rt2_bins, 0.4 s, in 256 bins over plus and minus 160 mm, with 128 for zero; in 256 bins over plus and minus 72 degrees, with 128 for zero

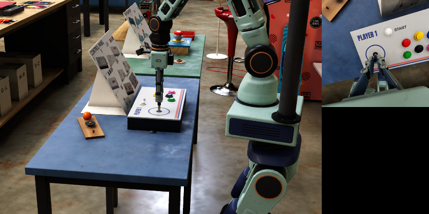R 406 -71 978, 0 0 -100, 22 -98 0, 12. Base. Camera -147 1534 1579, 30 -88 -36, -94 -33 2

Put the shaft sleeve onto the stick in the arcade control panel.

0 128 128 122 128 128 128 255 128 128 128
